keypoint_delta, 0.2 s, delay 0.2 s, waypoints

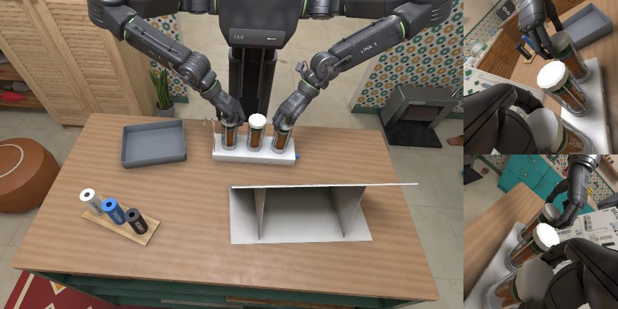R 1 609 586, -2 100 -1, 96 2 -26, 49, tips 14 10 105, 19 72 105, 5 71 105, -8 35 48, -18 34 43. L 178 609 580, 1 100 2, 81 -2 58, 49, tips 8 -9 104, 20 -70 105, 5 -71 105, -8 -35 48, -18 -34 44. Base. Camera 775, 1 80 59, 100 -2 0

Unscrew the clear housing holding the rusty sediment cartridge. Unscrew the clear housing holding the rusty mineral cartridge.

R500499502529500448478498555t501529493i499481498m500482496r500500499l500499500 L502499502439502510555500481t508468493i498519497m500520495r500500499l500500500 B500500500
